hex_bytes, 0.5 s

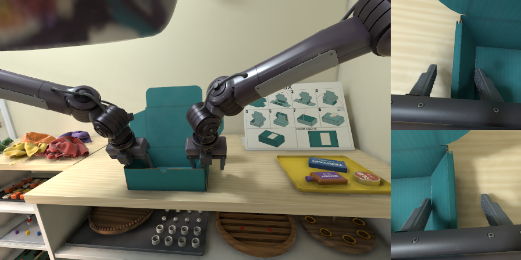R 26 266 538, 6 84 54, 99 0 -11, 78. L -202 264 564, 7 84 54, 99 -1 -12, 60. Base. Camera 304, -1 26 97, 100 5 0

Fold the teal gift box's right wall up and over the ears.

8217DA8277DE81380B6698158088338208017F290C800800800
